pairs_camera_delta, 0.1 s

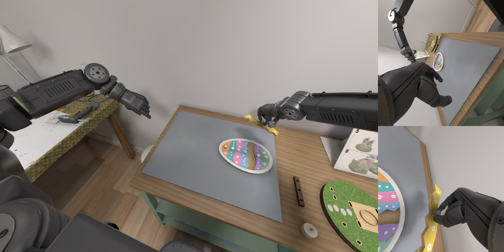R 329 -19 627, 25 58 77, -37 -68 63, 2, tips 13 29 105, 13 51 105, 5 37 60, -8 34 53, -18 33 48. L -183 -45 576, 22 42 88, -88 -30 37, 24, tips 13 -14 105, 13 -65 106, 5 -37 62, -8 -33 55, -18 -33 50. Base. Camera 562, 0 -71 -71

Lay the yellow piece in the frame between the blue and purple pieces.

R: position x=-13 y=+19 z=-20 rotation rx=+0.4 ry=+13.5 rz=+9.9 grip=-2 thumb thumb_x=+0 thumb_y=+3 thumb_z=-1 index index_x=+0 index_y=-3 index_z=-1 middle middle_x=+0 middle_y=+0 middle_z=+0 ring ring_x=+0 ring_y=+0 ring_z=+1 little little_x=-1 little_y=+0 little_z=+1 | L: position x=+0 y=+0 z=+0 grip=+1 thumb thumb_x=+0 thumb_y=+1 thumb_z=-1 index index_x=+0 index_y=+0 index_z=+0 middle middle_x=+0 middle_y=+0 middle_z=+0 ring ring_x=+0 ring_y=+0 ring_z=+0 little little_x=+0 little_y=+0 little_z=-1 | base forward=+0 left=+0 turn_left=+0.0
